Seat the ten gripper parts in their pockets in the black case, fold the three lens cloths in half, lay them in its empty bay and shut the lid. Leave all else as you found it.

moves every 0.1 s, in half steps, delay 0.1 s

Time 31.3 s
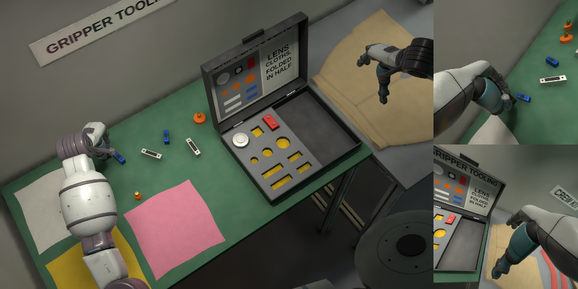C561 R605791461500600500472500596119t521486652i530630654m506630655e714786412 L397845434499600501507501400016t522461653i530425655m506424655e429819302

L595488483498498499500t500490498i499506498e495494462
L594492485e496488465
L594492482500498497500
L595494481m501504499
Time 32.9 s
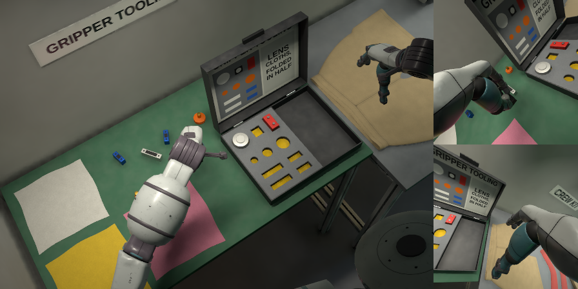C561 R605791461500600500472500596119t521486652i530630654m506630655e714786412 L475840428500600500513500401016t521461654i530425654m506425655e429817304

L585502535
L584500540500498500500
L585500545t500492498i500504499e523502585
L583500547500498500500t500491498i500505499m500505498
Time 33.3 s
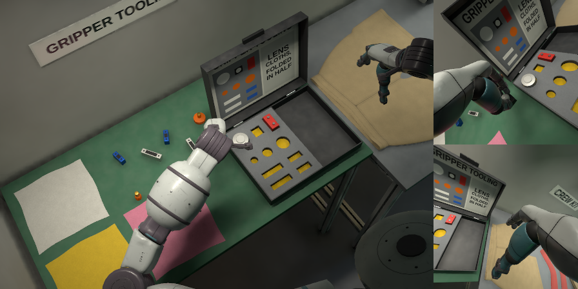C561 R605791461500600500472500596119t521486652i530630654m506630655e714786412 L493840435500600500514500401016t521461654i530425654m506425655e433819321

L581502550
L580504551502498501500t499493498i500503499m500504498
L576504556502498501500e538500585
L572506558
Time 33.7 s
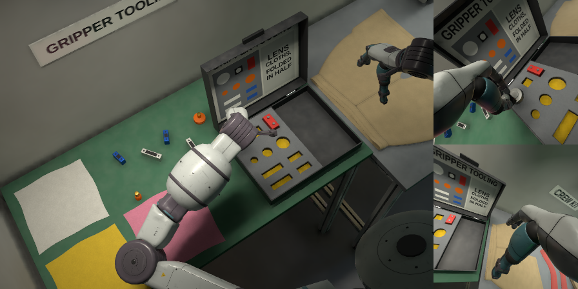C561 R605791461500600500472500596119t521486652i530630654m506630655e714786412 L512841447500600500516500401016t521461654i530425654m506425654e441820339

L562516563t500493498
L551526561t500492498i500504499
L532536543
L513538522
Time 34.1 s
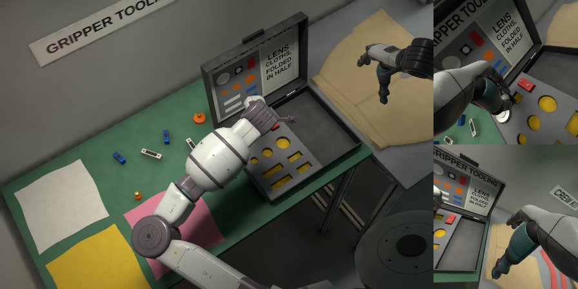C561 R605791461500600500472500596119t521486652i530630654m506630655e714786412 L522845458500600499516499401016t521461653i530425654m506425654e449822353

L500526506t500491497m500505498
Lt500493498i500503499m500504498
hold
hold
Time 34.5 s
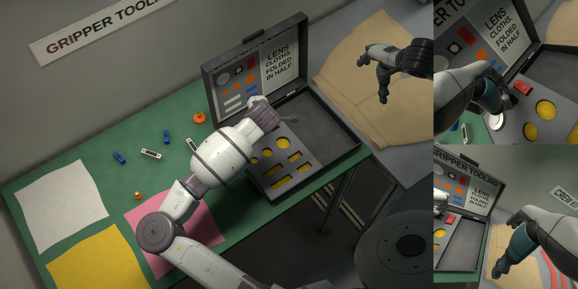C561 R605791460500600500472500596119t521486652i530630654m506630655e714786412 L523849460500600500516500401016t521461653i530425654m505425654e449824353

L502500501
L500504503502498501500
L500508506502496501500e502494504
L500510506503496503500e502494504
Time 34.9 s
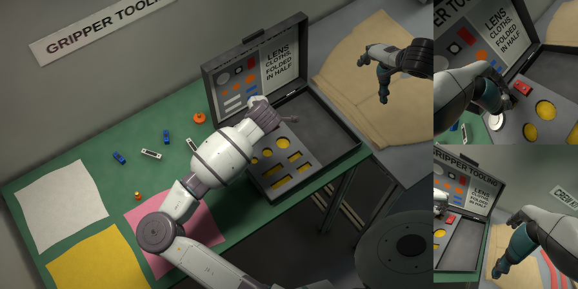C561 R605791461500600500472500596119t521486652i530630654m506630655e714786412 L523850460499600501517501402016t521461653i530425654m505425654e449824353

L502508504e502502501
L502510501
L500510500
L498514499
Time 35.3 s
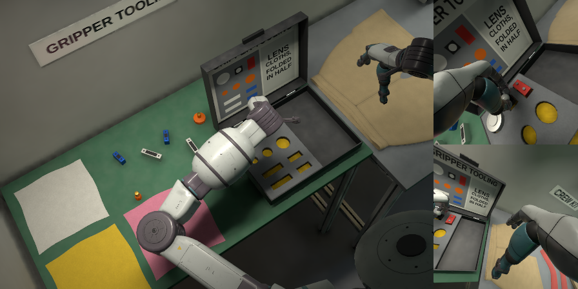C561 R605791460500600500472500596119t521486652i530630654m506630655e714786412 L523852461499600502518502402016t521461653i530425654m505425654e450824353

L500512500
L500512500
L500510500
L500510500
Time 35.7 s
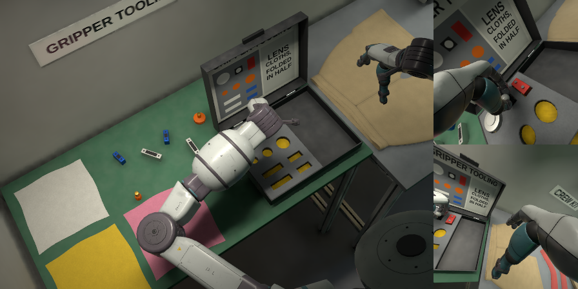C561 R605791461500600500472500596119t521486652i530630654m506630655e714786412 L523855461498600502518502402016t521461653i530425654m505425654e449826353

L500508500
hold
hold
hold
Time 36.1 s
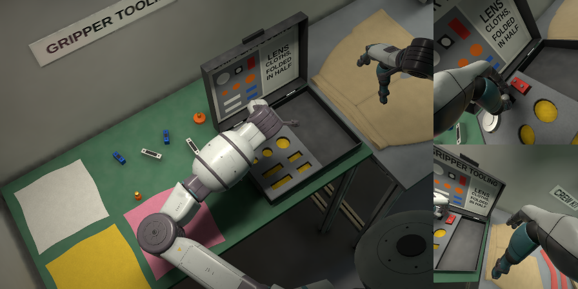C561 R605791461500600500472500596119t521486652i530630654m506630655e714786412 L523856461498600502518502402016t521461653i530425654m505425654e449826353

Lt500496499i500502499m500502499
Lt500499500i500501500m500501500
Lt500501500i500499500m500499500
hold
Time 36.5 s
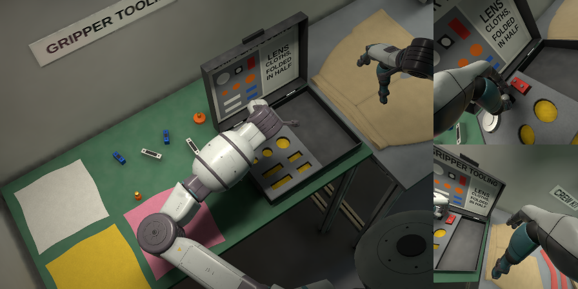C561 R605791461500600500472500596119t521486652i530630654m506630655e714786412 L523856461499600502518502402017t521462653i530425654m505424654e449826353

Lt500501500i500499500m500499500
Lt500501500i500498500m500499500
Lt500505500i500495500m500495500
Lt500508500i500491500m500491500
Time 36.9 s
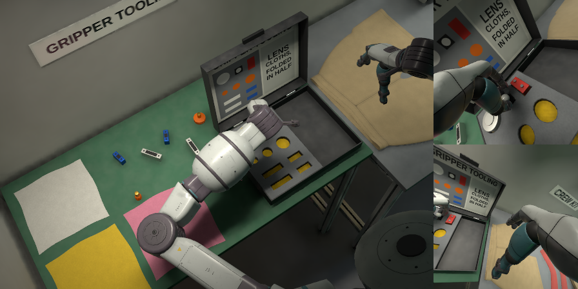C561 R605791461500600500472500596119t521486652i530630654m506630655e714786412 L523856461499600502518502402022t521464653i530422654m505422654e449826353

Li500491500m500491500
hold
Li499497500m501498500
hold
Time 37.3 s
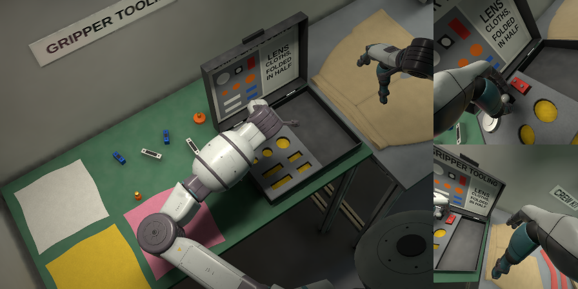C561 R605791461500600500472500596119t521486652i530630654m506630655e714786412 L523856461498600502518502402037t521471653i530413654m505413654e449826353

hold
hold
L500474500
L498450499
L495442493500508500500e492470494
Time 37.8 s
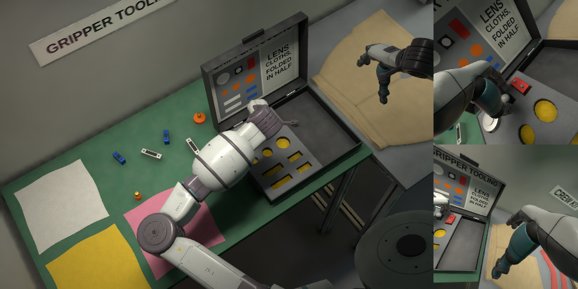C561 R605791461500600500472500596119t521486652i530630654m506630655e714786412 L523853461499600502518502402038t521471653i530413654m506413654e450824353

L487454484498516499500
L467468467498524499500
L449480452497530497500
L440488447497532497500
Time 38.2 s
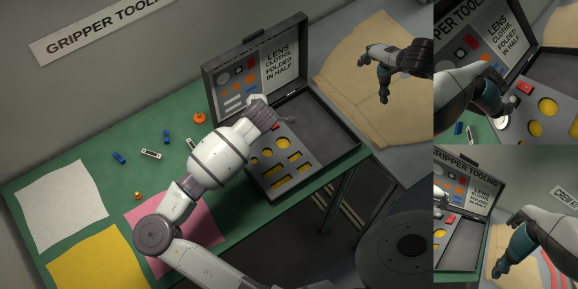C561 R605791461500600500472500596119t521486652i530630654m506630655e714786412 L518844455499600501502501400038t521471653i530413654m506413654e444821345

L439494451498532499500
L437500457498532499500
L436502461498534499500e468498426
L433502465498534499500e473496433
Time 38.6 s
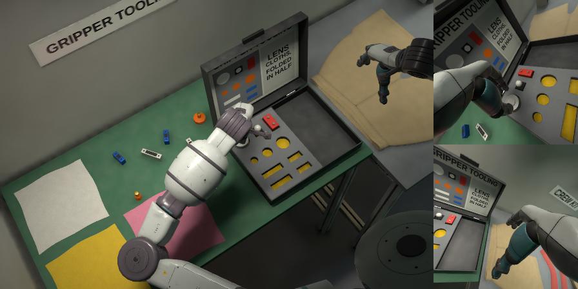C561 R605791460500600500472500596119t521486652i530630654m506630655e714786412 L506843446499600501482501402038t521471653i530413654m506413654e437822329

L432502466498532499500e478500437
L431504468498532499500e484504447
L434504470498532499500e486502452
L438506477498532499500e490502465
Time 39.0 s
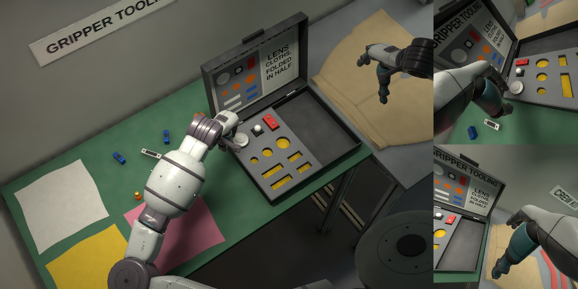C561 R605791460500600500472500596119t521486652i530630654m506630655e714786412 L492843439499600501459500409038t521471653i529413654m506413654e433822317

L443506484498532499500
L444508498498532499500
L444510513497532500500
L444512529499532502500
